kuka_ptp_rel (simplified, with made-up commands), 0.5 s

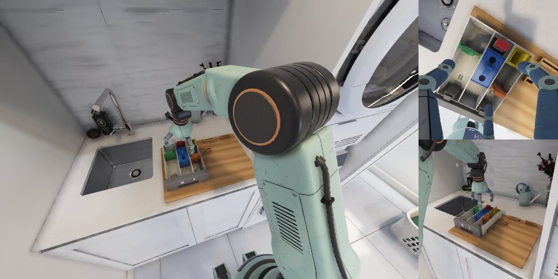R joints -17 20 89 -1 53 107, 530 164 142, 16 8 -98, -1 -100 -8, 115, tips 0 -70 148, 55 32 148, -55 32 148. Torso joints 274. Base. Head -18 43. Camera 52 185 609, 69 -22 -69, -31 -95 0

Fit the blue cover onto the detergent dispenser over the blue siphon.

PTP_REL {A1 -0.11, A2 -15.88, A3 22.61, A4 -0.65, A5 -28.31, A6 -0.05}
GRIP(142.1)
SET_thumb({thumb_x 0.0, thumb_y -2.2, thumb_z -0.2})
SET_index({index_x 3.3, index_y 2.0, index_z -0.2})
SET_middle({middle_x -3.2, middle_y 1.7, middle_z 0.1})
